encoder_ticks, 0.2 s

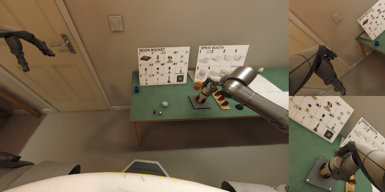R joints 27 67 -30 122 45 -73 49, 611 -366 121, 0 -1 -100, 100 4 0, 44, tips 13 20 134, 26 80 136, 6 81 135, -11 47 60. L joints 9 85 31 128 87 -95 38, 470 481 383, 0 0 -100, -100 0 0, 104, tips 9 10 133, 25 -112 135, 7 -113 135, -11 -113 131. Torso joints 637. Base. Camera 131 7 592, 65 6 -76, 9 -100 0
2355,2808,1709,3433,2559,1219,2604,44,13,20,134,26,80,136,6,81,135,-11,47,60,2145,3017,2400,3504,3035,968,2476,104,9,10,133,25,-112,135,7,-113,135,-11,-113,131,637,0,0,2048

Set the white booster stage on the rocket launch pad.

2354,2807,1709,3432,2557,1220,2604,29,13,42,129,25,69,134,6,70,132,-11,47,60,2145,3017,2399,3504,3035,968,2476,104,9,10,133,25,-112,135,7,-113,135,-11,-113,131,637,0,0,2048
